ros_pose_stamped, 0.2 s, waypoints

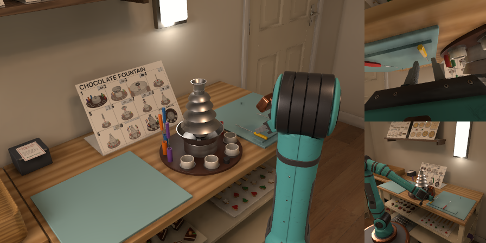R 342 -420 57, 77 -17 -62, 21 98 0, 31. Camera -136 676 729, 56 -69 -47, -79 -61 -5
pose: {position: {x: 0.3419, y: -0.4204, z: 0.0574}, orientation: {x: 0.094, y: 0.894, z: -0.047, w: 0.435}}
gripper: {position: 0.0315}

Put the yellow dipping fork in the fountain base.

pose: {position: {x: 0.3419, y: -0.4201, z: 0.0344}, orientation: {x: 0.095, y: 0.894, z: -0.046, w: 0.435}}
